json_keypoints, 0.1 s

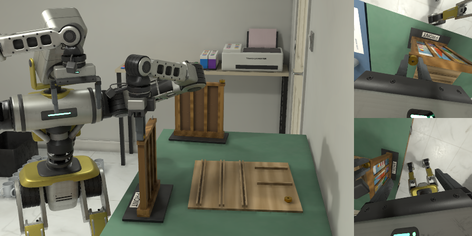R 340 31 375, 0 0 -100, 0 -100 0, 110. L 387 204 282, 0 0 -100, -89 46 0, 23. Base. Camera 1708 -159 762, -90 33 -30, 34 94 -1
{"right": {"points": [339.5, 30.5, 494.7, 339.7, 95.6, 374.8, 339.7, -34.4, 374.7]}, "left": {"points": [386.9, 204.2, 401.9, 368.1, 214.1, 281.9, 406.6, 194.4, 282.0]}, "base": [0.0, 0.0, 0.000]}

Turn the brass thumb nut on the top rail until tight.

{"right": {"points": [339.9, 30.4, 494.6, 340.0, 95.5, 374.7, 339.9, -34.5, 374.6]}, "left": {"points": [387.9, 204.0, 402.9, 382.4, 211.9, 282.9, 394.2, 195.8, 283.0]}}
